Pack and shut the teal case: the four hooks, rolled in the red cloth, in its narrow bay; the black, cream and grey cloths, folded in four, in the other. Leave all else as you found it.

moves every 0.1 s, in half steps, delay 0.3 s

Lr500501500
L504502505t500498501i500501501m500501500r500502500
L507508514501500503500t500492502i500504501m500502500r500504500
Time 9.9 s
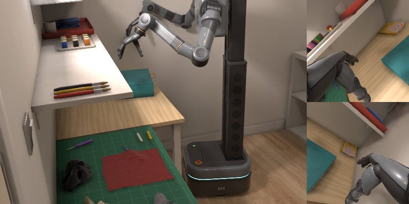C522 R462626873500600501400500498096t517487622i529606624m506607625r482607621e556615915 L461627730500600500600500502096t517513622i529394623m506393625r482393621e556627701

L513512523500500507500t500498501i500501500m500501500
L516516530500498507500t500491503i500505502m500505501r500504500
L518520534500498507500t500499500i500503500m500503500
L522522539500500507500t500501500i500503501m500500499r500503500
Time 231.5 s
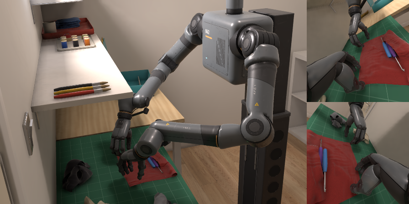C522 R457692578500600497465497406044t517516624i526577625m506577625r485577621e512625676 L470694533495600506571508430041t516482623i526425625m506425625r485425621e573631490

R497498501500498500500
hold
L500498500
L500500500
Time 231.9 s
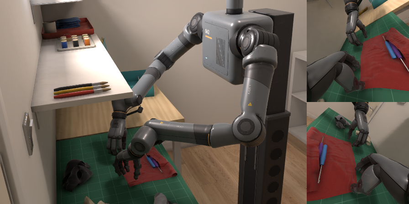C522 R453692580500600496474496403042t517517624i526576625m506576625r485577621e508622675 L467695535498600502571503430041t516482623i526424625m506424625r485424621e568632492

R500504500 L499504502
R500508500 L500508500
R501510498499500502500 L500510500
R501512498 L501512503502500501500
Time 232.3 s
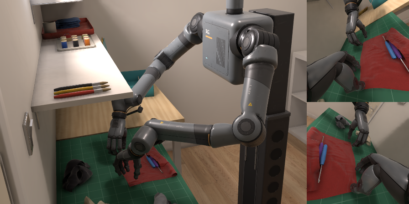C522 R453692580500600497474497403042t517517624i526576625m506576625r485577621e508621675 L467695535497600502571504430041t516482623i526424625m506424625r485424621e568632492

R502514501498500499500 L501514503
R500514500 L501514503
R501516498497500501500 L501514503502500501500
R499514497 L499514502
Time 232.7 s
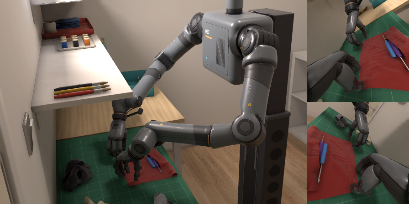C522 R453695579499600496474496403042t517517624i526576625m506576625r485577621e508622675 L467697535497600503571504430041t516482623i526424625m506424625r485424621e568632493

R501514498 L500514500
R498510499499500502500 L500512500
R499508502 L502510501501500503500
R499508502 L502510501t501501500
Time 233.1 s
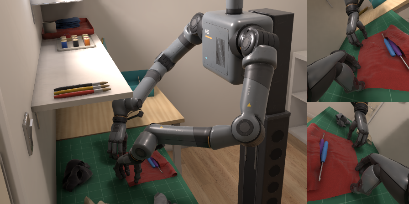C522 R453698579499600495474495403042t517517624i526576625m506576625r485577621e509623674 L467700536497600504571505430041t516482623i526424625m506424625r485424621e568633494

L500512500
hold
hold
hold
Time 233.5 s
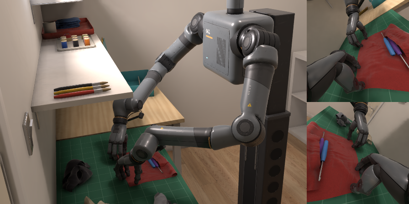C522 R453699579498600494474494404042t517517623i526576625m506576625r485577621e509624673 L467701536495600504571506430042t516482623i526424625m506424625r485424621e568633494

R498508499t500503500i500498500m500498500r500497500 Lt501497501i500502500m500502500r500502500
R499508497t500504500i500497500r501493500 L499512502t501496500i500503500r501506500
R498508496497500501500t500511499i500494499m500497499 L498512503t501489499i499506499m500503499
R497508493t501514498i499493499m500497499r500495500 L497512505503500502500t501486498i499507499m500504499r500505500
R496510492496500499500t501520496i499492498m500495499 L496512507t502480496i499509498m500505499r500503500
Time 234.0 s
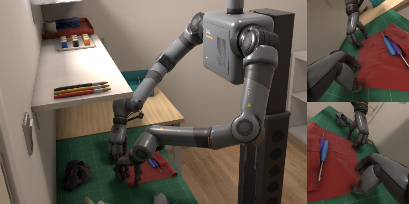C522 R453699579499600495474494404042t517517624i526575625m506576625r485576621e509624673 L466701536495600503571506430042t516483623i526425625m506424625r485424621e567633494

R497510491t501517497r500498500 L493512507t502482497i500506499r500502500
R497508491496500499500t501516497i500494499m500495500r500497500 L493512507505502503500t502482497i500506499m500504500r500503500
R497506493494500501500t501513497i500494499m500495499r500496500 L493508507t501489498m500504500r500504500
R497506493494500501500t501511497i500494499m500495499r500496500 L496508507505500503500t501488497i500504499m500504499r500504500
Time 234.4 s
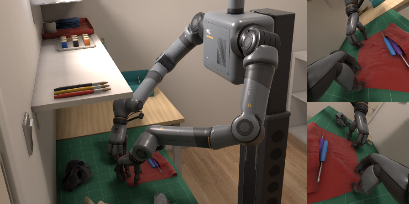C522 R453699578498600494474493404030t517523623i525567624m506571624r485569621e509624672 L466701537495600504571506430032t516479623i525433624m506429624r485431621e567633495

R497504493t501508498i500495499m500495499r500496500 L496506507505500503500t501493499i500503500m500504500r500504500
R496502495497500501500t501505499i500496500m500496500r500496500 L497506505505500503500t501493498i500504499m500504499r500504500
R498502496496500502500t500504500i500497500r500496500 L497504505t500497500i500502500m500503500
R498500496t500504499i500497499m500497500r500497500 L497504505t500494499i500504500m500504500r500503500
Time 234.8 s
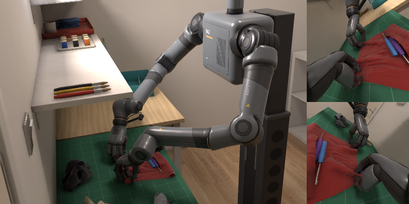C522 R452700577498600491474490404007t518539619i525560622m506565623r486565621e509625672 L465702538493600506571509430012t518465621i525439623m506434623r486435621e567634495

R498500496t500505498i500496499m500497500r500497500 L494502506502500501500t500497500i500502500m500502500r500503500
R497502493498500499500t500505498i500495499m500497500r500497500 L494502506t501494498i500504499m500503499r500503500
R497500493 L495502504t501493498i500505499m500504499r500503500
R499500494t501506498i500495499m500498500r500498500 L495502504
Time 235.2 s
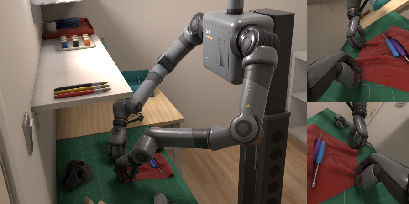C522 R452700576497599489475488404000t518543619i524557622m506561623r486560621e509625671 L464702539492599508570511430003t518460620i525442622m506438623r486439621e567634496

R498500496t501507498i500494498r500498500 Lr500502500
Rm500498500r500498500 L499500502t501494498i500505498m500502500r500503500
Ri499493498m500498500 Lt501493498m500502500
Rt501508498r500498500 Li500506498
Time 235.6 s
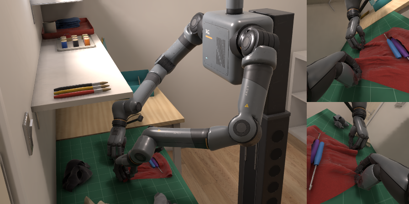C522 R452700574497599488474488404000t518543619i524556623m506558622r486557621e509625671 L463702540492599509570512430000t518456619i524445622m506443622r486443621e566634496

Rm500498500 Lm500502500r500501500
Rt501509497i499492497m500497499 Lt501493497i499507498r500501500
R500502500i499491497r500498500 Lr500502500
Rt501509496 Lt501492497m500501500
Rm500497499 Li499507498m500502500
hold
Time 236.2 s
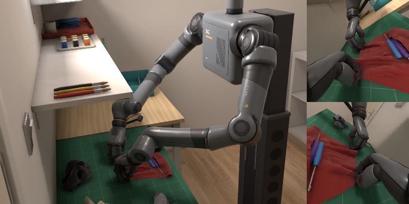C522 R451700574497599488475488404000t517544620i524557624m506556623r487554621e509625670 L463702540491599509570512430000t517455620i524445623m506446622r487447621e566634496

Rm500497499 Li499508497r500501500
Lt502491497m500502499
Li499508497r500501500
Lt502492497i499507497
Ri499491497 Lt501499500i500503499m500499501r500497500
L501502498t500509503i500496501m500494502r499492500
Rt502510496 L501502498502500501500t500512503i501494501m500493502r499492500
Rm500497499 Lt499514503i501493501m500491501r499492500
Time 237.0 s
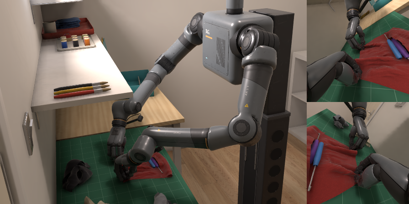C522 R451700574497599488475488404000t517543620i524556624m506556623r487553621e509625670 L463702540491599509570512430000t517455620i524446624m506447623r487448621e566634496

L504504498t499516502i501494500r499494500
L505506496500500500500t499516502
Lt500518502i500496500m500496500r500496500
Rr500499500 L503506495500500500500t500519502i500496500m500496500r500496500
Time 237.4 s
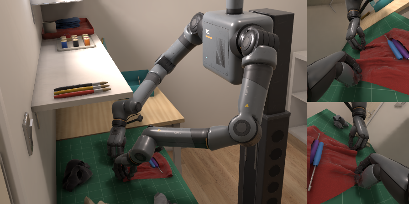C522 R451700574497599488474487404000t517543621i524556624m506555623r487553621e509625670 L463701540490599510570514430006t517461622i525439625m506438625r486439621e566634496

Lt499521502i500495500m500495500r500495500
L503508495498500499500t499521502i500495500m500495500r500495500
L503510495498500496500t499521501i500495500m500496500r500495500
L504510493496500495500t499522501i500495500m500495500r500495500
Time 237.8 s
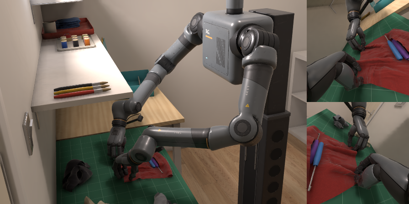C522 R451700574497599488474487404000t517543621i524556624m506555623r487552621e509625670 L463701540490599510570514430020t518470622i525434624m506434624r486434621e566634496

Lt499521500i500496500m500496500r500496500
L505510496497500498500t498522500i500495500m500495500r500495500
L505512496496500495500t498520500m500496500
L503512495496500495500i500497500r500497500
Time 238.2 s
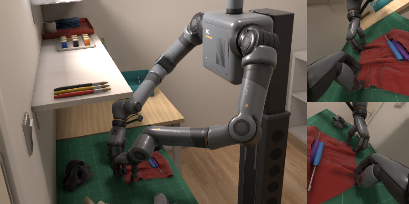C522 R451700574497599488474487404000t517543621i524556624m506555623r487552621e509625670 L463701540491599509570512430037t518480623i526428624m506428625r485427621e566634496

L504514493494500494500t500503501i500503500m500502500r500503500
L504514493494500494500t500491500i499508499m500505499r501507500
L504516493494500494500t501483498i499511498m500507498
Lt501483497i499510498m500506498r500505500
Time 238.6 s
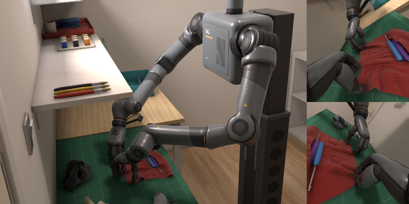C522 R452700574497599488474487404000t517543621i524556624m506555623r487552621e509625670 L463701540494600506571508430049t517488623i526424624m506423625r485423621e565634497

L500512500498500499500t500488499i500505500m500505500r500505500
Ri499491497m500497499 Lt500493500i500501501r500505500
L496510507t499497500m500502501r500505500
Rt502511496 Lm500502501r500505500
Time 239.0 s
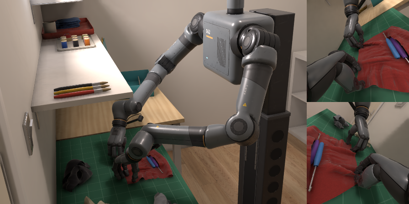C522 R452700574497599488475488404000t517543621i524556624m506555623r487552621e509625670 L464701539498600502571503430030t518479622i525435623m506431623r485431621e563633497

Rm500497499 L498510503503500502500t499497500r500504500
Ri499490496 L499506502t500497500
L500502500503500502500i500500501r500502500
Rt502512495m500496498r500499500 L500498500t500497500
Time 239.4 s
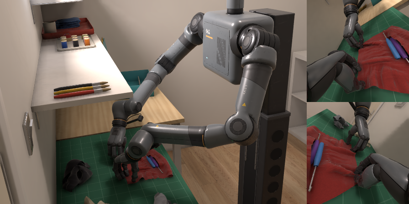C522 R452699574497599488475488404000t517543621i524556624m506555623r487552621e509625670 L464701539498600501571502430031t517481623i525435624m506434624r486437621e563633497

L502494501503500502500m500501500
L503494499i500501500r500502500
L506498499t500498500i501494500m500495500r499491500
L506500499t500504500i501488500m500489500r499488500
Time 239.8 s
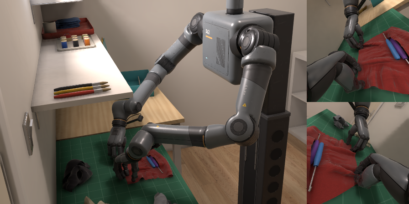C522 R452699574498599488475488404000t517543621i524556624m506555623r487551621e509625670 L464701540498600503571504430028t517479623i525435625m506434624r486440621e564633497

L506502499t500505500m500489500
L503504499r499490500
L500506500
L500506500
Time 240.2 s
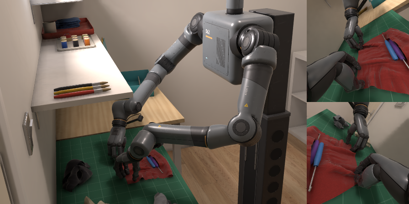C522 R452699574498599488475488404000t517543621i524556624m506555623r487551621e509625670 L465700540497600503571505430036t517480623i526427625m506428624r485431621e565634496

L500506500
L500510500
L500512500
hold
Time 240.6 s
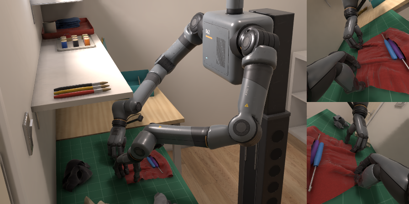C522 R452699574498599488475488404000t517543621i524556624m506555623r487551621e509625670 L466701540497600503571505430044t517483623i526423625m506423624r485423621e566634496

Lt500500501
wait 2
Lt500497500i500502500r500504500
L501512498502500501500t500491499i500505500m500502500r501506500
Lt501484497i499508498m500504499
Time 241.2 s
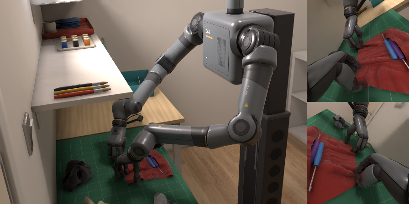C522 R452699574497599488475487404000t517543621i524556624m506555623r487551621e509625670 L465701540497600503571504430044t517483624i526423625m506423624r485423621e565634496

Lt501479496i499510498m500506499r500504500
L499512502503500502500t501479496i499509498m500506499r500503500
Lt501483496m500505499r500503500
L499508504503500502500t501487497i500505500m500505500r500504500
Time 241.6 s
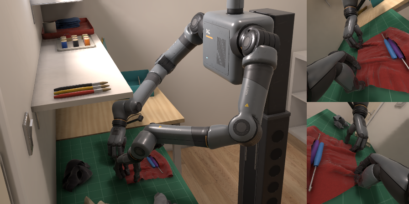C522 R452699574497599488475488404000t517543621i524556624m506555623r487551621e509625670 L466701539497600502571504430036t517480623i526430624m506426624r485429621e566634496

Lt500495499m500504500r500505500
L500504500503500502500t500494499i500504499m500504500
Lt500495499i500504499m500505500r500504500
L501504498502500501500t501495499i500504499r500504500
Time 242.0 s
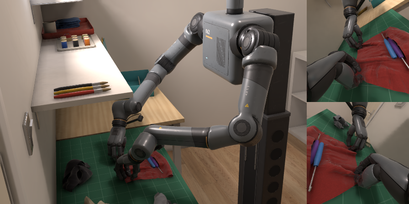C522 R452699574498599488475488404000t517543621i524556624m506555623r487551621e509625670 L466702539496600504571506430009t518461619i525438623m506432623r486433621e566634496

L501504498502500501500t500496499i500504499m500505499
L501504498502500501500t500497499i500504500m500505499r500503500
L501504498502500501500t500497499m500505499r500503500
hold
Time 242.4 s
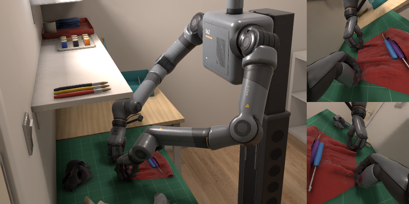C522 R452699574498599488475487404000t517543621i524556624m506555623r487551621e509625670 L465702540494600506571508430000t518456619i525443622m506436623r486438621e567634496

Lt501495499i500504499m500503500r500502500
L501502498500500500500i500505499m500503500r500502500
Lt501495499r500502500
Li500506499m500503500r500503500
